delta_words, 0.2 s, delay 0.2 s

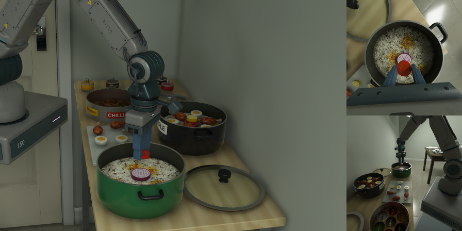R -43 532 1005, 0 100 0, -38 0 -92, 36. Base. Camera 668, 3 39 92, 100 -7 0

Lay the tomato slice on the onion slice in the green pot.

R down 41 tipaway 0 close 2 B500500500
